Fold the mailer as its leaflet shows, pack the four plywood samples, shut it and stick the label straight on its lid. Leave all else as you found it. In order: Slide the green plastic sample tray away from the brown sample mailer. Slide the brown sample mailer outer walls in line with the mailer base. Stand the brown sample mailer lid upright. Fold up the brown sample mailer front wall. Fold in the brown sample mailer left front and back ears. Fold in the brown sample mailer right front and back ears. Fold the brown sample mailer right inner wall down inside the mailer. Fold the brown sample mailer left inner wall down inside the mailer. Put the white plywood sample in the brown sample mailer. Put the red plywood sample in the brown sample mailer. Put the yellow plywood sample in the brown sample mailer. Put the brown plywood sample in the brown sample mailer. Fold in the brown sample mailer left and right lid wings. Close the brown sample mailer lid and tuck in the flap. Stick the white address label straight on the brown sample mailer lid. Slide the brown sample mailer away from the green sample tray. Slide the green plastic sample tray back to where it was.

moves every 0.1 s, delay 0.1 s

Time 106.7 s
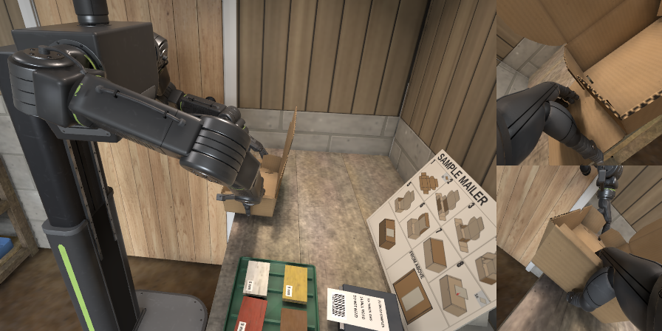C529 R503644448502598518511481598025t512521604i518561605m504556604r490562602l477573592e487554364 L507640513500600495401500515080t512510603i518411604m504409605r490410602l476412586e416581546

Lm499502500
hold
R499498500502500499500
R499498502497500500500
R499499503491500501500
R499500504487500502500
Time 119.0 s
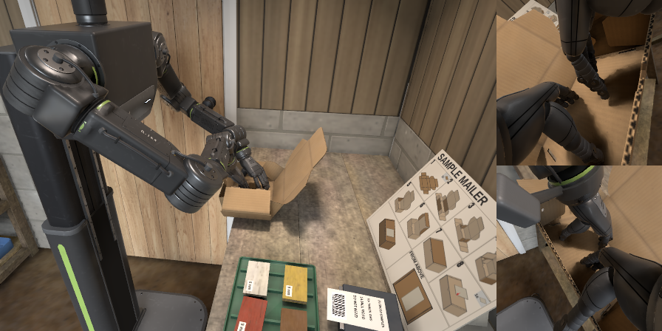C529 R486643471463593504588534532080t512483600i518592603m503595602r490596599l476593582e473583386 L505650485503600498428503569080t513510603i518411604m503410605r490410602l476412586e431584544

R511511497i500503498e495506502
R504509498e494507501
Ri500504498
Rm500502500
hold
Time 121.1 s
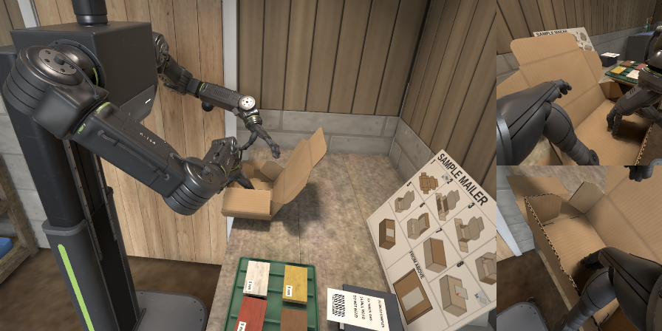C529 R490646471465593505589532533080t512484600i517592603m504593602r490596599l476593582e472585386 L509621495475577442415511551080t513531589i518390590m504389591r490389588l474396571e432573552

Rm498513497 L507504506464490520500
L510511501463492516500
Rm498513497 L510513497468495510500
Rm498514496 L508510496479497505500
L504506497490499502500
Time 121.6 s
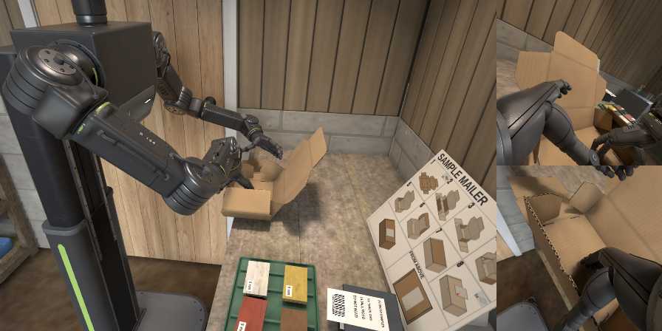C529 R490646471465593505589532533080t512484600i517592603m503594602r490596599l476593582e472585386 L512622497472527408406511532080t513531589i518390590m504389591r490389588l474396571e435588540

hold
Rm497515496
hold
hold
Rm498516495 L501505500
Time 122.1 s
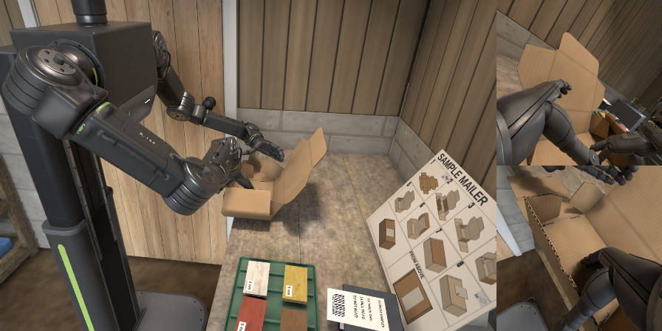C529 R489646471465593505589532533080t512484600i517592603m503594602r490596599l476593582e472585386 L513623496472518406405512530080t513531589i518390590m504389591r490389588l474396571e437591536

Rt500499500 L500511499
L497512499
Rm498516495 L493510498500499500500
Rm498516495 L487506497500498500500
Rt500501500 L482504496500497500500
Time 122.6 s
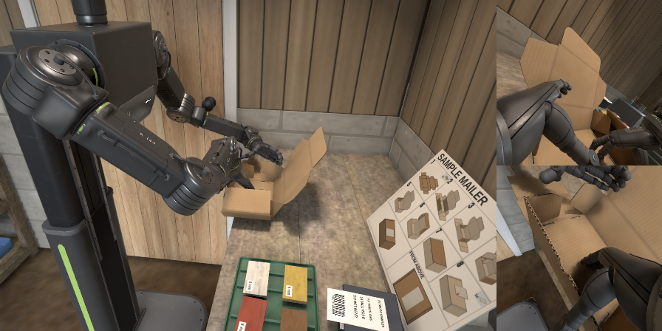C529 R490646471465593505589532533080t513483600i517592603m503595602r490596599l476593582e472585386 L512627496473518405405513530080t513531589i518390590m504389591r490389588l474395570e437592535

L480504496500496500500l499499498e476498506
L481506497501496499500e477498505
Rm498515495 L488507497503497497500l499498498
L494508497505498494500l499499498
L498508496507498491500l499498497
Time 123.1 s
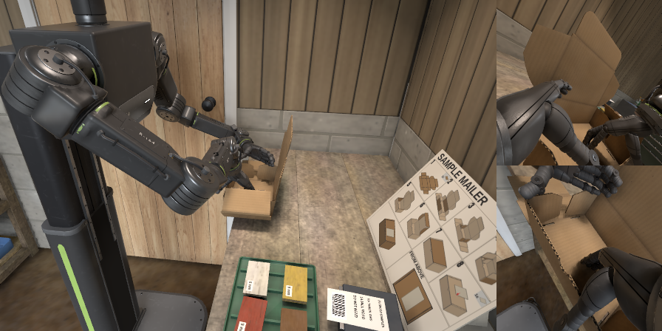C529 R489646471465594505589532533080t513484600i517592603m503596602r490596599l476593582e472585386 L505629495478521405404515525080t513531589i518390590m504389591r490389588l474395570e428592536

L498508497507498491500l499499499
Rm498514496 L499506498505499494500l499499498
Ll499500500
Rt500500499 Ll500501501
Lt498500500
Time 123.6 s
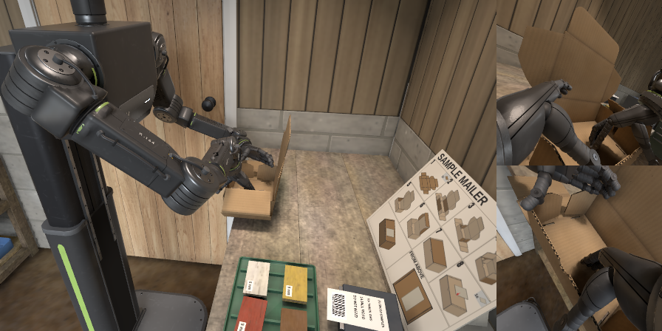C529 R489646471465594505589532533080t513484600i517593603m503597601r490596599l476593582e472585386 L504631494483531406406523525080t514531589i518390590m504389591r490389588l474394568e426592535

Rm499513496
Lt497500500
R500504498i500496502m500504501r500497502l500494504
R494499499t499499501i500489503m500493504r500491503l501489507 L500503499t497500500
R488491500499499499500i500486502m500487503r500488503l501488507 L499504499500500500500t496500500
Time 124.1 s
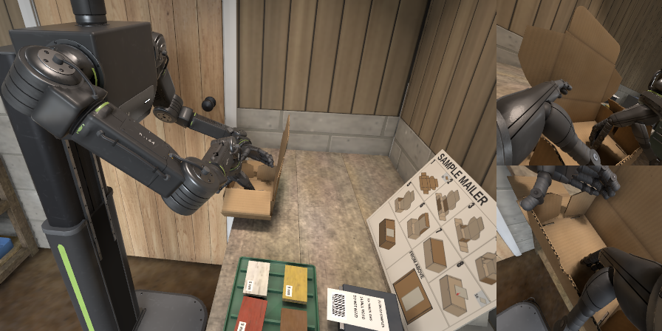C529 R489646471465594505589531532080t513483599i517590604m503597602r490595600l476590584e472585386 L504631494483531406406522525080t514532589i518390590m504389591r490389588l474395570e426592535

R483474498498496488500m500484503r500489502 L498504499l499498497
R483458494498493475500i500490500m500487501r500489501l500493503 L496503498
R482452484500489466500i500495500m500490501r500488500l500490502e511486476 L497503498t493499500l498498497
R481455473504486463500i500495500m500488500r500489500l500493502e524467469 Lt492499500
R479465457509481465500i500496500m500490500r499496500l500496501
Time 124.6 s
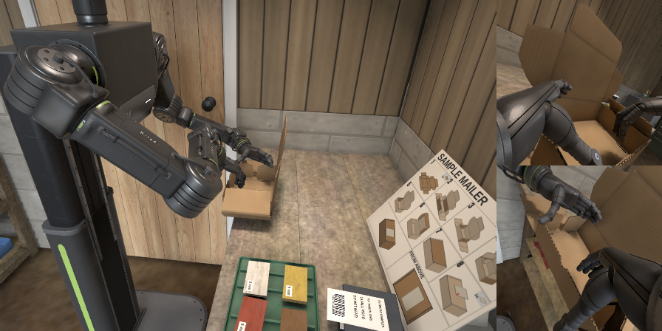C529 R484632467494600503591504540080t512482600i517574605m503578606r490575602l477574591e474583382 L504632494483532407406523525080t516532589i518390590m504389591r490389588l474394569e425592535

R478475445514478468500i500496500m500495500r499496500l500499500e496480425 Lt491499500
R481486440518478472500t500511504i500496500m500499500e466498407 L499503499499500500500
R487493441520480473500t501529506i500488499m500495499e450500406 Lt490498500
R497503444521483475500t501506503i501500500m500499500e444497417
R505511448521484476500t500502501e446494434 Lt489498500
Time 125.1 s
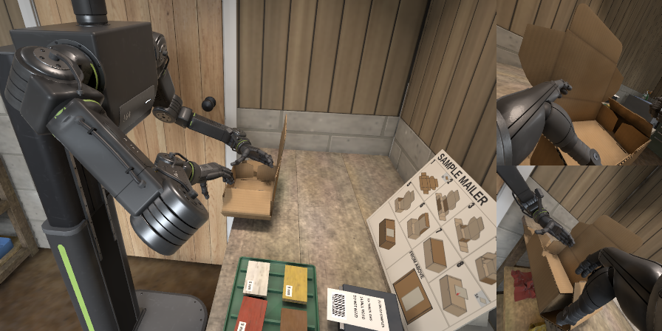C529 R479623445534588532567453558054t513499605i517564605m503568605r489570602l477572592e471576351 L504632494483532407406523524080t515532588i518390590m504389591r490389588l474394568e425592535

R511519453520485478500t500501499i500506500e456495454
R514522460518485480500t500510500e473497476 Lt490498500l498500499
R520523475516486484500t500510500e496502498
R527522490514488488500t500509499e513506515 L500503499
R533520503513489491500t500513500i500491500m500495499 Ll498500498
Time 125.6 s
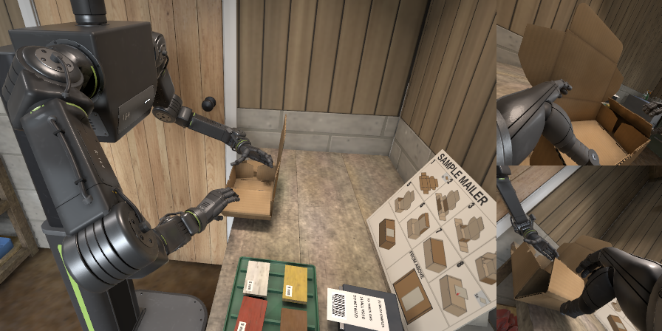C529 R487630430547562563536421550051t513505605i517569605m503569606r489570602l477572592e456574332 L504632494483532407406522525080t514531588i518390590m504389591r490389588l474394569e425592535

R534518508511491493500t500499500i500500501m500500499 Lt490498501l498499498
R525512508508494495500t500503500i501500500m500500499 Ll498499497
R513506504504497497500t500497500i500504500m500502501 Ll498498496
R504502501m500501501
Ll498498495
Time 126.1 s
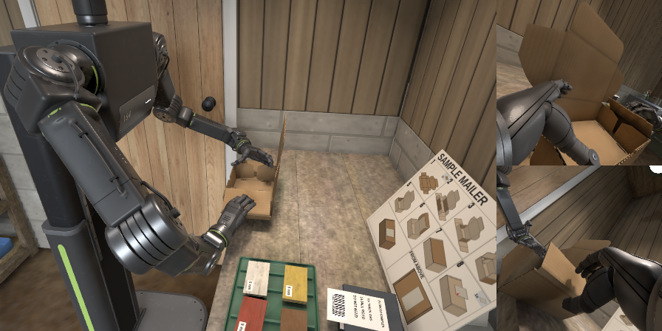C529 R498635433544548576524412542045t513510605i518568605m503569605r489570602l477572592e463578343 L504632494483532407406522525080t514531588i518390590m504389591r490389588l474394569e425592535

Ri500501500 L499503499t489499501l498498496
Ll498498496
Lt488498500l498498496
Lt486498500
hold
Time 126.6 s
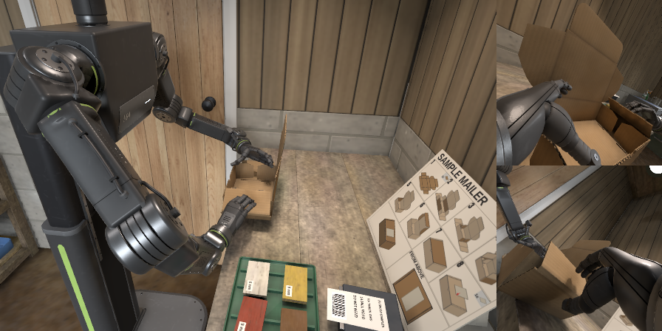C529 R498635433544548576524413542047t513509605i518569605m503569606r489570602l477572592e463578343 L504632494483532407406522525080t514532589i518390590m504389591r490389588l474393567e425592535

R500500500 Ll498499497
Lt487498499l498499497
R501500501 Ll498499497
Lt488498499l498499497
Ll498499497
R500500500 Lt488498500l498499498
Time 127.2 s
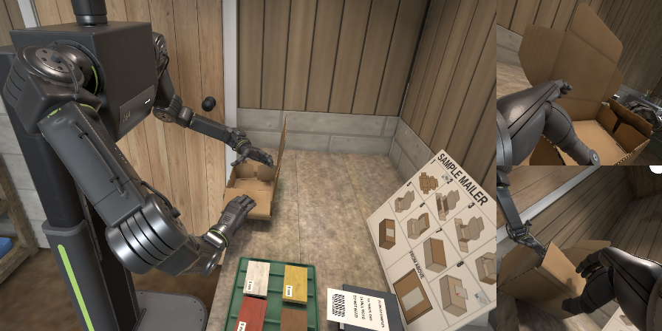C529 R498635433544548576524413542047t513509605i518569605m503569606r489570602l477572592e464578344 L504632494483532407406522525080t514531589i518390590m504389591r490389588l474393567e425592535

hold
R500501504
R502502511 Ll498499498
R503501517498498502500
R505497518494495504500
R505494517489492506500 Lt487498500l498499498
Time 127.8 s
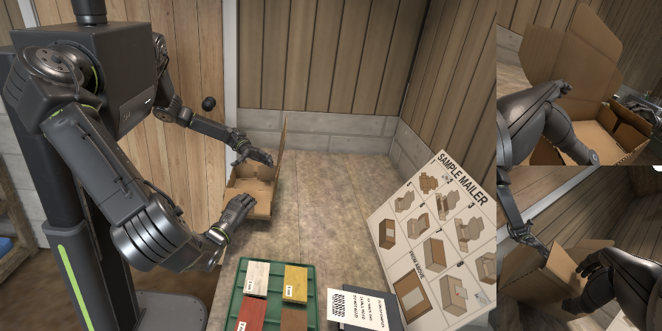C529 R498636437542550576525413543047t513509605i518569605m503569606r489570602l477572592e464579346 L504632494483532407406522525080t514531589i518390590m504389591r490389588l474393567e425592535

R504492516486489507500
R503492516485488507500
R503492517484488507500t500501499
R503493518482488507500
R503495519479488508500 Lt486498499
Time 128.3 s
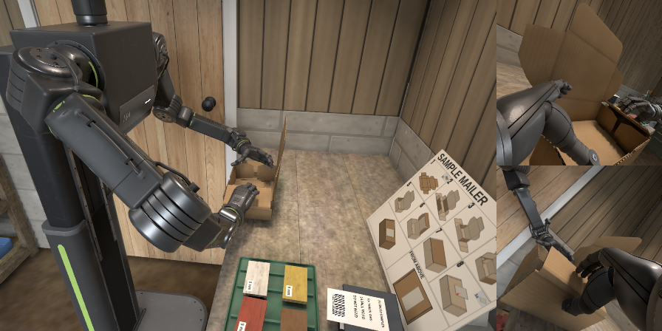C529 R500634444525569568523427565048t513509605i518569605m503569606r489570602l477572592e472570347 L504631494483532407406522525080t514531589i518390590m504389591r490389588l474393567e425592535

R503497518478489508500
R503498518477489507500t500502500
R505500515478492506500e517482518
R505501512480494505500e513488516 Lt486498500
R506502508482497505500t500503500e517480523
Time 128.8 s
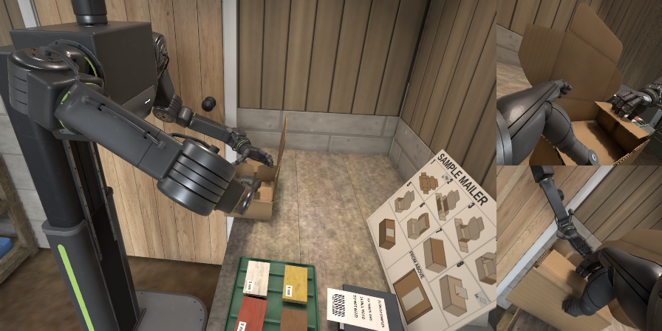C529 R500634451509589544517455588048t513508604i518569605m503569606r489570602l477572592e482559354 L504631494483532407406522525080t513531588i518390590m504389591r490389588l474393567e425592535

R505504507482498504500e526462539
R507506506480499504500
R507510505480499503500
R505512504481499502500t500502501 Lt486498500l498500498
R502513503484499501500e509475551
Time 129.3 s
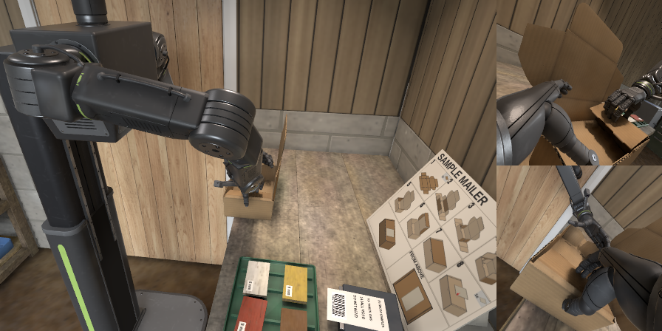C529 R502637453503598517516482597047t513509604i518569605m503569606r489570602l477572592e491545371 L504631494483532407406522525080t513531589i518390590m504389591r490389588l474393567e425592536

R501512503486500500500e504481542
R501508502491500500500e502491530
Re500493515 Ll497499498
hold
R500500500 Ll497499497
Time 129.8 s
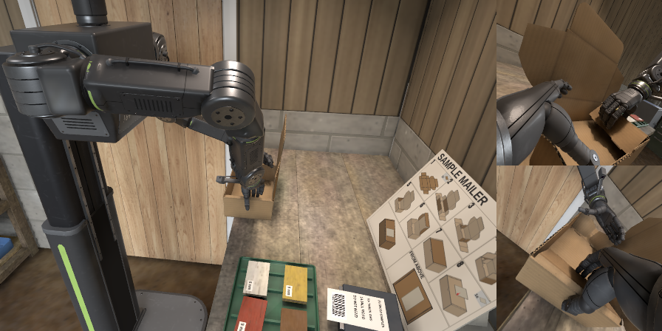C529 R503640454502600502515498599048t513508605i518569605m503569606r489570602l477572592e492537387 L504631494483532407405522525080t513531589i518390590m504389591r490389588l474393568e425592536

Rt500504499 Ll497499497
Ll497499497
Lt487498499l497499497
R499501499499500501500 Ll497499497
R499501497499499502500 Lt488498500l497499497
R499501496t500504500 Lt488498500l497499498
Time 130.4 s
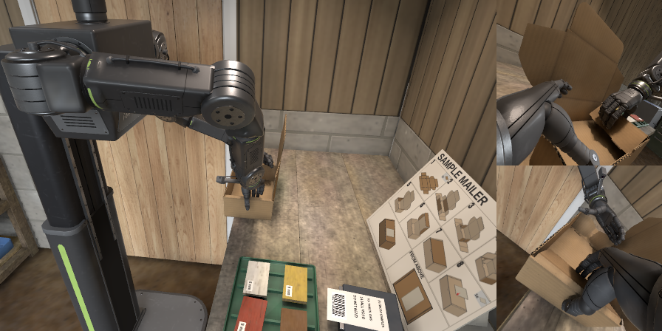C529 R503641453502600502515498599048t513509604i518569605m503569606r489570602l477572592e492537387 L504632494483532407405522525080t513531589i518390590m504389591r490389588l474393567e425592535

R499502495499499501500m500500499
R500502496
R499503496
R499502497
R499502496t499500500m500500501 Lt487498499
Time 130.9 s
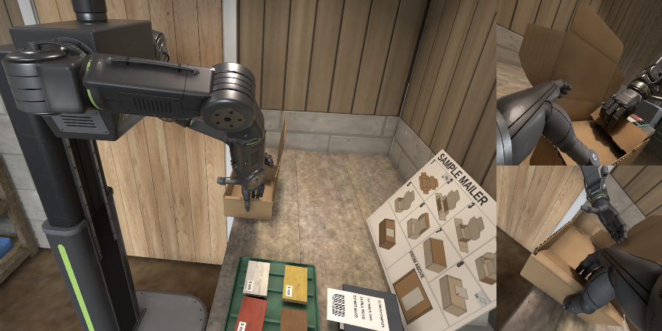C529 R502642452501600500514499599045t513512604i518569605m503569605r489570602l477572592e492538386 L504632494483532407406522524080t514531589i518390590m504389591r490389588l474393567e425592535

R499502496t500498500
R499503496i500499500
R499503496t500498500
Rm500499500 Lt488499500
R500502497t500499500 Ll497500498
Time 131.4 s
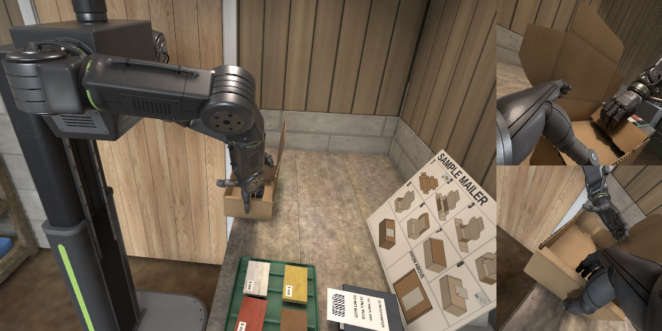C529 R502643450501600500514499599047t513511604i518570605m503570606r489570602l477572592e492539384 L504632494483532407406522524080t514531589i518390590m504389591r490389588l474393567e425592535

R500502497e499504493 Ll497500498
R499502497i500498499m500498499 Lt487499499l497500498
R499502497
R499501497503500500500i500498500 Lt486499499
R499500496507500499500 Ll497499497
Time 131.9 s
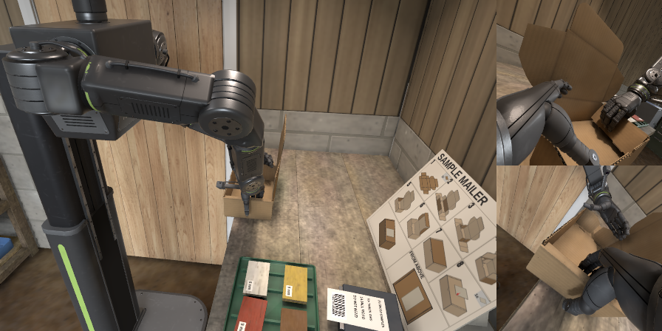C529 R502644449501600500514499599047t512510604i518569605m503570605r489570602l477572592e492541383 L504632494483532407406522524080t513531589i518390590m504389591r490389588l474393567e425591535

R499499496509500499500 Ll497499497
R499499495510500498500 Ll497499497
R499499496511500498500m500499500 Ll497499497
R499500496511500498500m500499501 Ll497499498
hold
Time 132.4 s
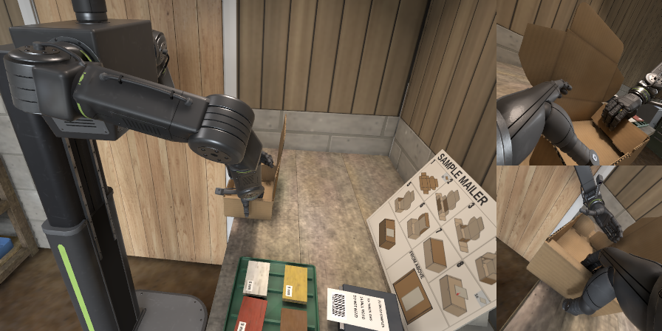C529 R502643449502599513513487598047t512510604i518569605m503569605r489570602l477572592e489549370 L504631494483532407405522524080t513531589i518390590m504389591r490389588l474393567e425591535

hold
Rm500498500
hold
hold
hold
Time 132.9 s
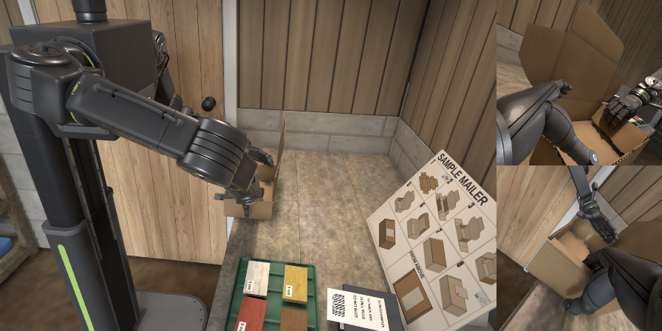C529 R502643448503598519513481597046t512510604i518569605m503569606r489570602l477572592e487554365 L504631494483532407405522524080t513531589i518390590m504389591r490389588l474393567e425591535

Rm500499499 Lt487499499
Ri500499500 Ll497500498
Lt488499499l497500498
R499501501495500501500 Ll497500498
R500502502490500502500 Ll497499497
R500502503486500502500 Ll497499497
R501502503486500502500 Lt489499499l497499497
R500501501493500501500 Ll497499497
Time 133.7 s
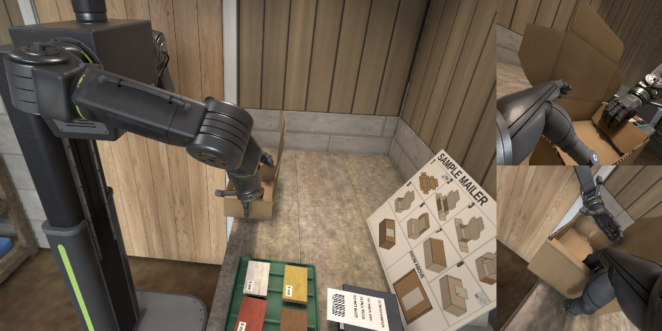C529 R502644449501599510513490599046t512510604i518569605m503569605r489570602l477572592e490548373 L504632494483532407406522525080t513532589i518390590m504389591r490389588l474393567e425591535

R500500499502500500500i500499500 Lt489499499l497499497
R499499497508500499500i500501500 Lt490499499l497500498
R499498496511500498500 Ll497500498
R499498497511500498500 Ll497500498
R500498497511500498500 Lt489499500l497499497
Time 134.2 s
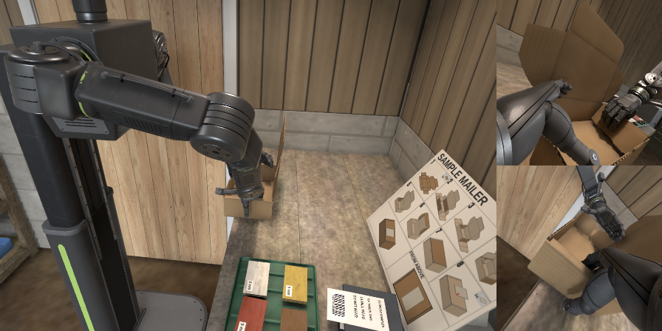C529 R502644449501599511513489598047t512510604i518569605m503569605r489570602l477572592e490548372 L504632494483532407406522524080t514531588i518390590m504389591r490389588l474393567e425592535

R500499497508500498500 Ll497499497
Ll497499497
Rm500499500 Lt488499500l497499497
Ri500499500 Ll497499497
Lt488498500l497499498
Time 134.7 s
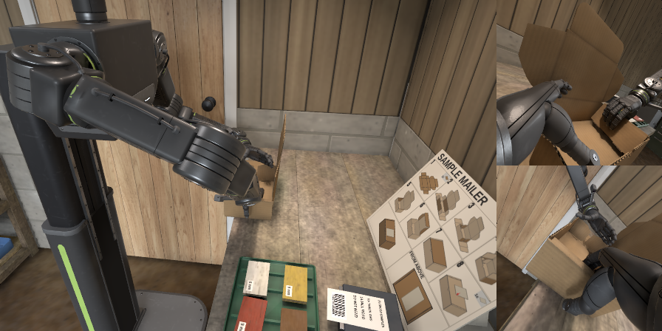C529 R502643448503598521513479597047t512510604i518570605m503570605r489570602l477572592e485556363 L504632494483532407406522524080t514532589i518390590m504389591r490389588l474393567e425592535

Lt490498500
Rm500499501 Lt491498500l497500498
Ll497500498
R499500500498500501500m500498500 Lt492499499l497499498
R499501502493500502500
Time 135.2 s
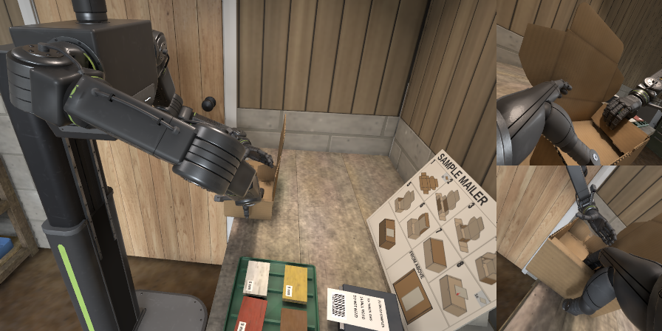C529 R502643448503598521513479597047t512510604i518570605m503570606r489570602l477572592e485556363 L504632494483532407406522525080t514531589i518390590m504389591r490389588l474393567e425592535

R500502503487500502500
R501502503484500502500
R501502502486500502500 Ll497499497
R500500500495500501500 Ll497499497
R499499498503500499500 Ll497499497
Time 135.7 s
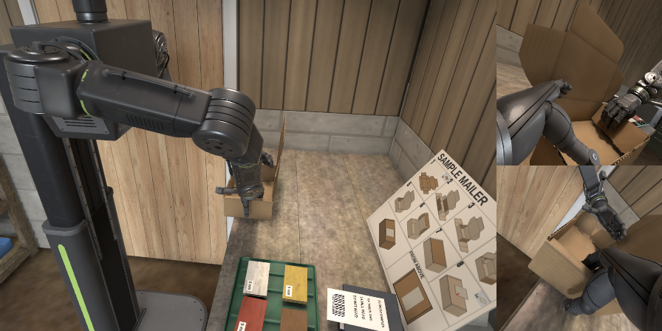C529 R502644449501600505513495599046t512510604i518569605m503569605r489570602l477572592e491545377 L504632494483532407406523525080t515531588i518390590m504389591r490389588l474393567e425592535

R499498497509500498500 Lt491499500l497499497
R499498496511500498500 Ll497499497
R499498497512500498500m500499500 Ll497500498
R499499497510500498500 Lt491499501l497500498
R500500497 Lt490499501l497500498
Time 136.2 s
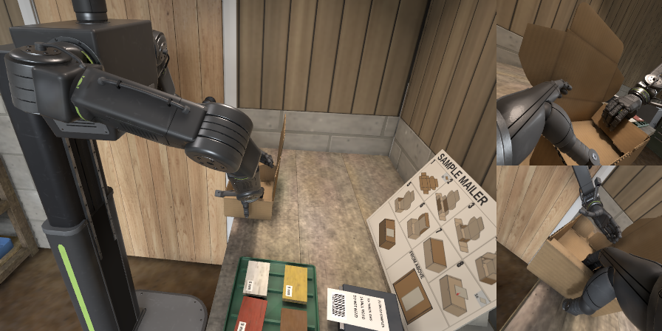C529 R502644449502599515513485598047t512510604i518569605m503569606r489570602l477572592e488551368 L504632494483532407406522524080t515531588i518390590m504389591r490389588l474393567e425592535

Ll496499497
R500500499501500500500m500499499 Lt489499500l496499497
Ll496499497
Lt488498500l497500498
Lt488498500l497500498
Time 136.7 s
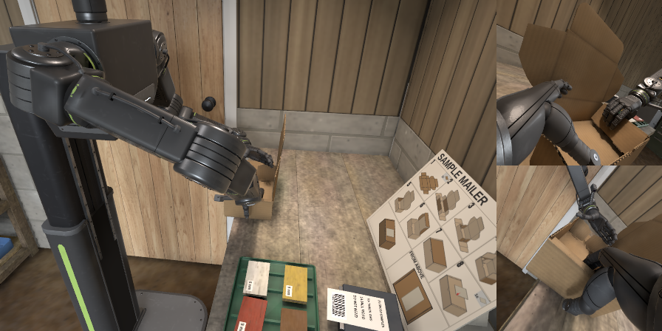C529 R502643448503598521513479597047t512510604i518569605m503569605r489570602l477572592e486556363 L504632494483532407406522525080t514532589i518390590m504389591r490389588l473393567e425592535

Ll497500498
Lt489499500
R499500500497500501500 Lt490499500
R499501502492500502500 Ll497499497
R500501503487500502500 Lt489498499l497499497
R501502503484500503500 Lt490498500l497499497
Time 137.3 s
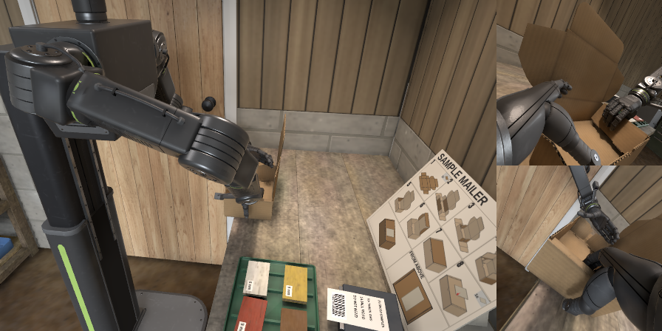C529 R502644448502599516513484598047t512510604i518569605m503569605r489570602l477572592e487554366 L504632494483532407406522525080t514532589i518390590m504389591r490389588l473393567e425592535

R501501502488500502500m500499501 Lt491498500l497500498
R500500499496500500500 Lt492499500l497500498
R499499498505500499500 Ll497500498
R499499496510500498500 Ll497499497
R499498496511500498500 Ll497499497
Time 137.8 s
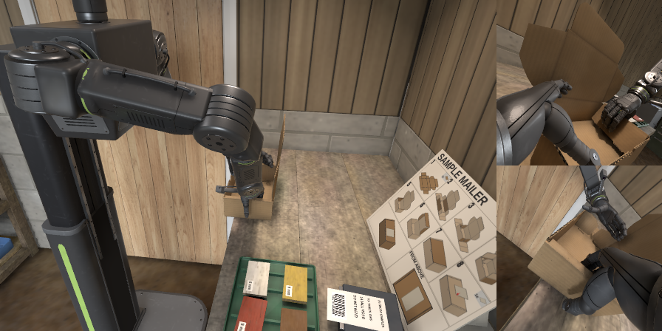C529 R502644449501600507513492599047t512510604i518569605m503569606r489570602l477572592e491545376 L504632494483532407406522524080t515531589i518390590m504389591r490389588l474393567e425592535

R499498497511500498500 Ll497499497
R500499497509500498500 Ll497499497
Rm500498499 Ll497499497
R500500498503500499500 Lt491499500l497499497
Ll497500498
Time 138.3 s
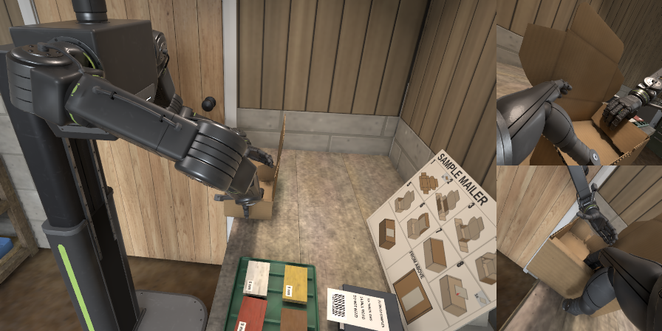C529 R502644448503598520513480597047t512510604i518570605m503569605r489570602l477572592e486555364 L504632494483532407406522524080t515532589i518390590m504389591r490389588l474393567e425592535

Ll497500498
Ll497500498
Ll497499497
Rm501499500 Ll497499497
Lt490498500l497499497
Ll497499497
Ll497499497
Rm500499500 Ll497499497
Ll497500498
Lt491499501l497500498
Rm499499499 Ll497500498
Lt490499501l497499497
Lt489499500l497499497
Rm500499500 Ll497499497
Lt488499500l497499497
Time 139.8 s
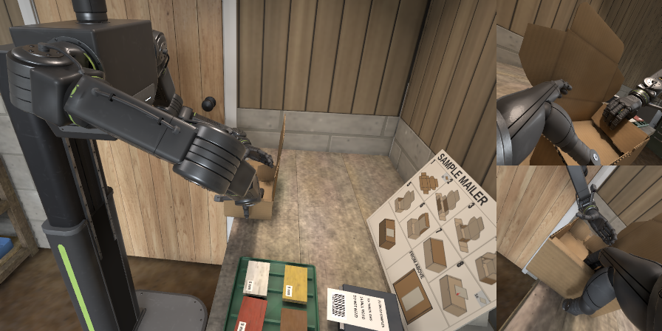C529 R502644448503598521513479597047t512510604i518569605m503569605r489570602l477572592e485556363 L504632494483532407406522525080t514532589i518390590m504389591r490389588l474393567e425592535

Ll497500498
Ll497500498
Lt492499499l497500498
Rm500499501 Lt494499499l497499497
Lt493499499l497499497
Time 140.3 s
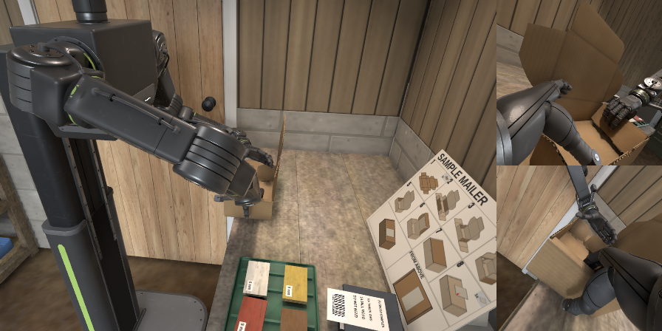C529 R502644448503598521513479597047t512510604i518569605m503569605r489570602l477572592e485556363 L504632494483532407406522525080t514532589i518390590m504389591r490389588l474393567e425592535

Lt492499499l496499497
Lt493499499l497499497
Ll497500498
Ll497500498
Ri500499500 Lt494499500l497500498
Rm500498499 Ll497499497
R499500501498500501500 Ll496499497
R500499501495500501500 Lt493500500l496499497
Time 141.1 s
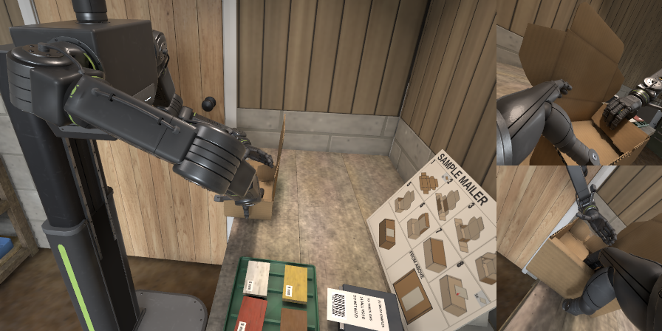C529 R502643448503598521513479597047t512510604i518569605m503569606r489570602l477572592e485556363 L504632494483532407406523524080t515531588i518390590m504389591r490389588l474393567e425592535

R500499502492500502500 Ll497499497
R500499502491500501500m500499500 Ll497500498
R500500502490500502500 Lt491499500l497500498
R500499501490500501500 Ll497500498
R500499500492500501500 Lt490499500l497499497
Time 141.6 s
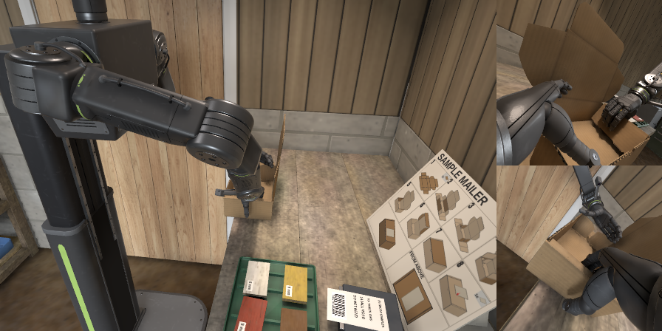C529 R502644449502599511513489599046t512510604i518569605m503568605r489570602l477572592e490548372 L504632494483532407406523524080t515532588i518390590m504389591r490389588l474393567e425592535

R500500500494500501500m501500500 Ll496499497
R500501500496500501500 Lt489499501l496499497
R500501500496500501500 Ll497500498
Ri500501500 Lt489499500l497500498
Rm499500501 Lt490499499l497500498
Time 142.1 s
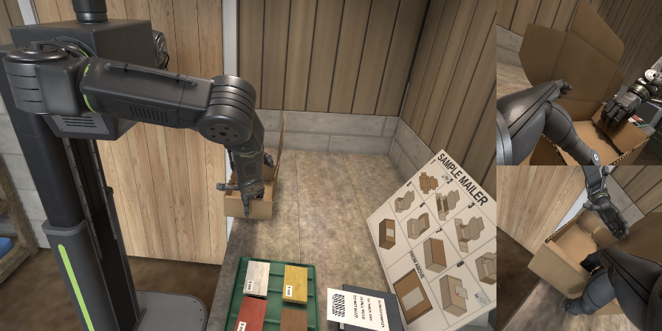C529 R502644449500600502513498599046t512510604i518569605m504569605r489570602l477572592e492542380 L504632494483532407406522524080t514532589i518390590m504389591r490389588l473393567e425592535

Lt492499499l497499497
Ll497499497
Ri500499500 Ll497499497
Ll497500498
Ll497500498
Rm500499499 Ll497500498
Lt492499500l497499497
Ll497499497
Ll497499497
Ll497499497
Ll497499497
Lt492499500l497499497
Rt500499500i500501500m500501500r500501500l500501500 Ll497499497
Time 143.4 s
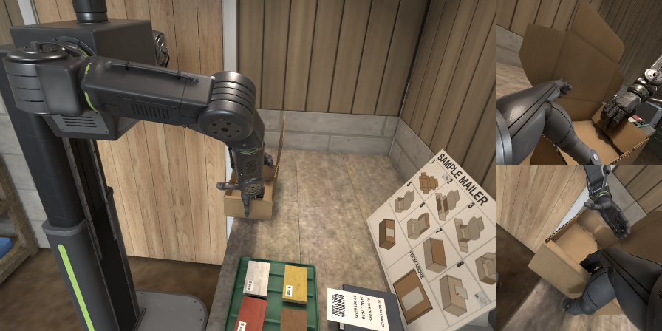C529 R502644449500600500513500599047t512510604i518569605m503569605r489570602l477572592e492541382 L504632494483532407406523524080t515532589i518390590m504389591r490389588l474393567e425592535

Rt500497500i500503500m500503500r500503500 Ll497500498
Ri500503500 Ll497500498
Ri500503500m500503500l500501500 Ll497500498
Ri500501500 Ll497499497
Rl500501500 Ll497499497
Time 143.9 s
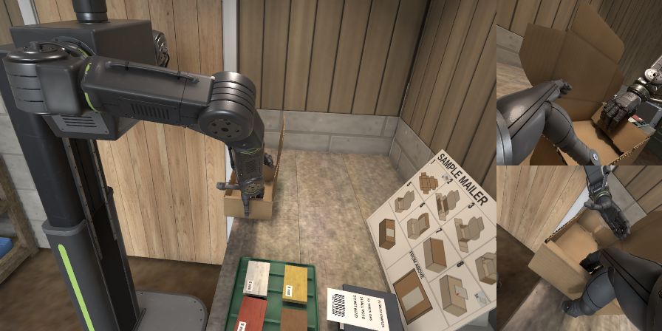C529 R502644449500600500513500599053t512507604i518573605m503573605r489572602l477573592e492541382 L504632494483532407406523524080t515532588i518390590m504389591r490389588l474393567e425592535

Ri500499500m501500500l500501500 Ll497499497
Rm500499500 Ll497499498
Ri500498500
hold
Rt500502500i500499500r501499500l500498500 Lt491499500
Rt500505500m500495500r501495500l500494500
Rt500505500i499500500r500495500
Rt500505500i499500500m500501500r500495500l500495500
Rt500504500i500501500m500502500r500501500l500495500
Rt500504500i501500500l500495500
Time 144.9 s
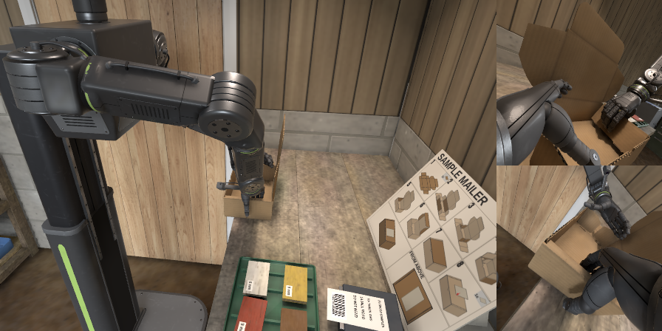C529 R502644449500600500513500599047t513512604i517573605m503571605r489569602l477568592e492541382 L504632494483532407406523524080t515532588i518390590m504389591r490389588l474393567e425592535

Rt500504500l500495500 Lt491499500l497500498
Rt500504500l500495500 Ll497500498
Rl500499500 Ll497500498
Rt500503500 Ll497499497
Rt500503500 Lt490499500l497499497
